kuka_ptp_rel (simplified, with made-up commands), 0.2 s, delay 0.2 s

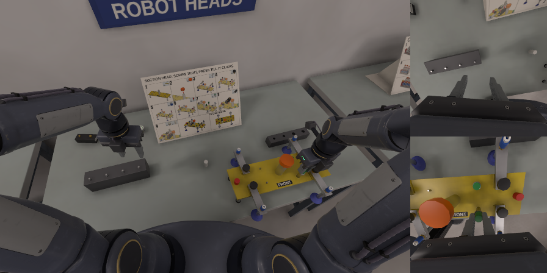R joints -14 18 -41 118 -10 39 -35, 355 -344 988, 0 0 -100, 30 -95 0, 17. L joints 2 7 3 118 -25 58 15, 358 251 1066, 0 0 -100, 0 -100 0, 51. Torso joints 592. Base. Head 1 54. Camera 46 2 1596, 59 2 -81, 3 -100 0

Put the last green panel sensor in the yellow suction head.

R: PTP_REL {A1 0.74, A2 0.77, A3 0.37, A4 0.21, A5 0.48, A6 -1.01, A7 -0.46}
R: GRIP(0.5)
